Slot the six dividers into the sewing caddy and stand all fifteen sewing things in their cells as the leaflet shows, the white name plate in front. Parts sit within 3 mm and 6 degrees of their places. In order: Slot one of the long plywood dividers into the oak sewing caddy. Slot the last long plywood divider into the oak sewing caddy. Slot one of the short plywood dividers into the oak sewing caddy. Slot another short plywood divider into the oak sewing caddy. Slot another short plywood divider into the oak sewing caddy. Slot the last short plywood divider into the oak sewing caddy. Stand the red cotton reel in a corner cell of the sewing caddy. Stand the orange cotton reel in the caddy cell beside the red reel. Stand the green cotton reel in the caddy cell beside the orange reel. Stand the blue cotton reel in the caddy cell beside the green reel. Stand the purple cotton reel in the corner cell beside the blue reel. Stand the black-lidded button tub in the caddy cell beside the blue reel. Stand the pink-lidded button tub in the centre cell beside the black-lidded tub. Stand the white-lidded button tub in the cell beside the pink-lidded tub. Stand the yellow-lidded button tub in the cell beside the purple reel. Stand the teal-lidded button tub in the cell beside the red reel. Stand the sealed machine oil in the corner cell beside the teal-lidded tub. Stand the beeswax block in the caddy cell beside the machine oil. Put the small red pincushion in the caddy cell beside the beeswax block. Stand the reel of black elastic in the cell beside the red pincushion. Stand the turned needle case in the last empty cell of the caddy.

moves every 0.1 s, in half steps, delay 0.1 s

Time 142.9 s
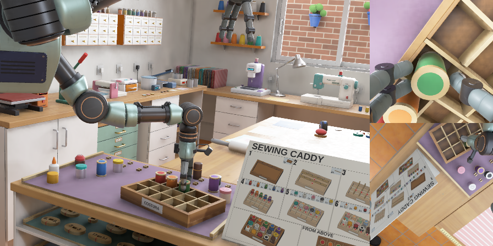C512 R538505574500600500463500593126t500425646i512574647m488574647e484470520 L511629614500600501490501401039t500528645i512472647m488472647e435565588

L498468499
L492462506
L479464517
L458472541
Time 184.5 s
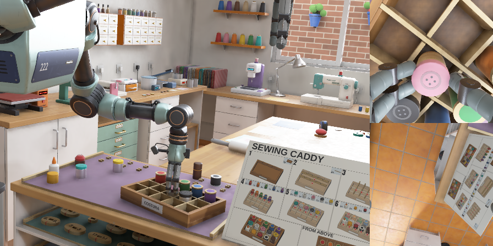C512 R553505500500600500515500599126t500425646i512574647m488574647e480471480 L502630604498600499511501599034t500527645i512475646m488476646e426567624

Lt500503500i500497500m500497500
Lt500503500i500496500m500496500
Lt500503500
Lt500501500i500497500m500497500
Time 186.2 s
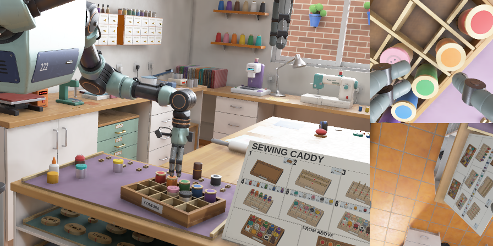C512 R553505500500600500515500599126t500425646i512574647m488574647e480471480 L504619619498600500511501599044t500531645i512470647m488470647e429550641

L505494561
L504494557
L501496544
L501496529
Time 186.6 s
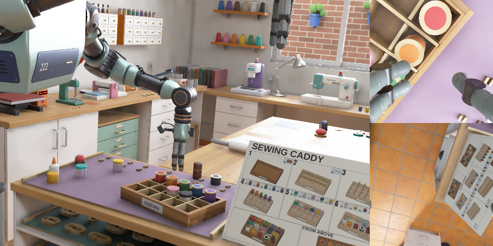C512 R553505500500600500515500599126t500425646i512574647m488574647e480471480 L505618631500600500511500599044t500531645i512470647m488470647e431537650

L498496514
hold
hold
hold
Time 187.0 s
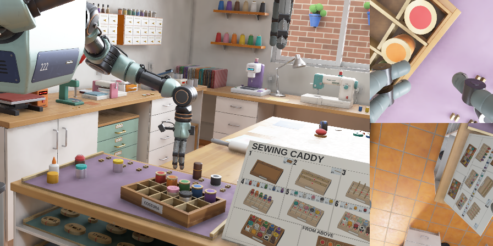C512 R553505499500600500515500599126t500425646i512574647m488574647e480471480 L506618634500600500511500599044t500531645i512470647m488470647e432534651

hold
hold
L496498499
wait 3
B500501495
B500503483
B501506465
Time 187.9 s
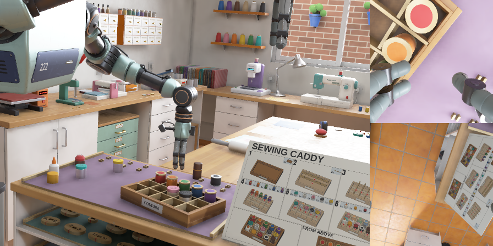C512 R553505497500600500517500599126t500425646i512574647m488574647e479471479 L507618633500600500513500599044t500531645i512470647m488470647e434534651

B501509448
B502512438
B502512435
B502511438
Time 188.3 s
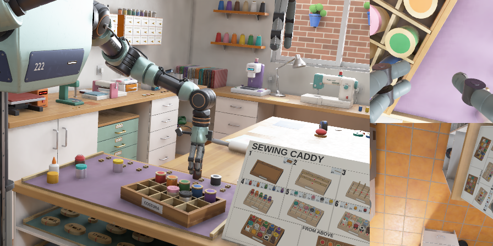C512 R548505476500600500533500594126t500425646i512574647m488574647e472471471 L526618617500600500529500596044t500531645i512470647m488470647e456534648

B501509450
B501506466
B500504482
B499508487
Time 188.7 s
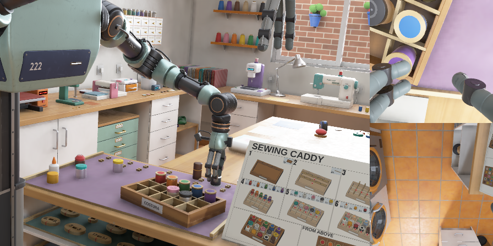C512 R544505463500600500543500590126t500425646i512574647m488574647e467471466 L536618606500600500539500592044t500531645i512470647m488470647e470534644

B499517478
B499523470
B499518477
hold
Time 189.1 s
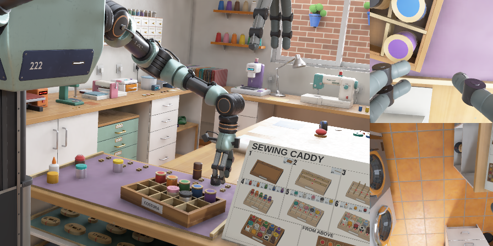C512 R541505461500600500548500588126t500425646i512574647m488574647e466471468 L542618604500600500544500590044t500531645i512470647m488470647e478534645

hold
L490490489501500498500
hold
hold
